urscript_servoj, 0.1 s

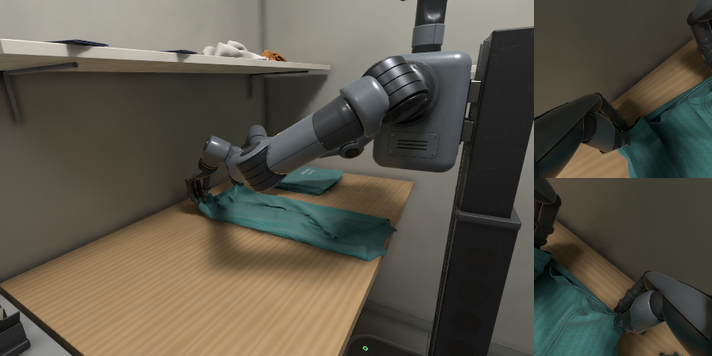R joints 40 17 -35 72 13 -67 43, 706 -104 862, -1 1 -100, 100 -3 -1, 0, tips 16 36 125, 24 52 125, 6 53 127, -13 48 121. L joints 51 30 -58 73 31 -60 55, 713 96 860, -2 0 -100, -100 2 2, 0, tips 15 -41 124, 24 -54 126, 6 -53 126, -13 -48 121. Torso joints 679. Base. Camera -8 833 1251, 49 -82 -31, -86 -51 -3
servoj([0.7018, 0.2966, -0.6124, 1.2560, 0.2316, -1.1746, 0.7419]) # right
rq_move(255) # right
set_thumb([0.016, 0.036, 0.125]) # right
set_index([0.024, 0.052, 0.125]) # right
set_middle([0.006, 0.053, 0.127]) # right
set_ring([-0.013, 0.048, 0.121]) # right
servoj([0.8981, 0.5235, -1.0132, 1.2672, 0.5382, -1.0395, 0.9553]) # left
rq_move(255) # left
set_thumb([0.015, -0.041, 0.124]) # left
set_index([0.024, -0.054, 0.126]) # left
set_middle([0.006, -0.053, 0.126]) # left
set_ring([-0.013, -0.048, 0.121]) # left
set_torso([0.679])
set_base([0.000, 0.000, 0.0000])

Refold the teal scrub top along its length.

servoj([0.6921, 0.3017, -0.6127, 1.2782, 0.2169, -1.1769, 0.7487]) # right
rq_move(254) # right
set_thumb([0.023, 0.080, 0.101]) # right
set_index([0.022, 0.027, 0.112]) # right
set_middle([0.006, 0.036, 0.118]) # right
set_ring([-0.013, 0.049, 0.121]) # right
servoj([0.8921, 0.5318, -1.0105, 1.2868, 0.5274, -1.0429, 0.9630]) # left
set_thumb([0.023, -0.083, 0.100]) # left
set_index([0.022, -0.028, 0.112]) # left
set_middle([0.006, -0.038, 0.118]) # left
